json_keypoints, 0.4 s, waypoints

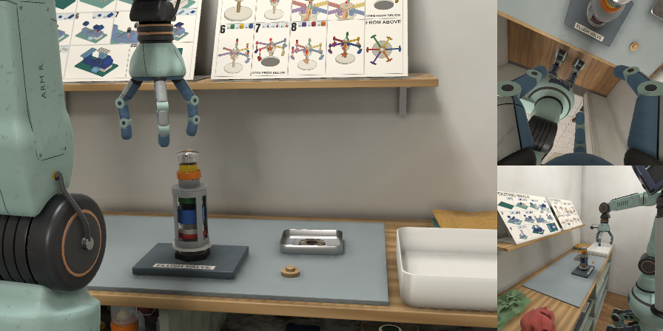R 289 -12 300, -1 0 -100, -1 -100 0, 110, tips 0 -63 147, 55 31 146, -55 31 147. Base. Camera -663 -463 450, 94 29 -20, 29 -96 -3
{"arm": {"points": [290.2, -12.6, 419.6, 290.2, 52.6, 299.7, 288.8, -77.4, 299.5], "thumb": [0.0, -63.0, 146.7], "index": [54.6, 31.4, 146.3], "middle": [-54.7, 31.5, 146.7]}, "base": [0.0, 0.0, 0.000]}

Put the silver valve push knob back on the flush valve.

{"done": true}
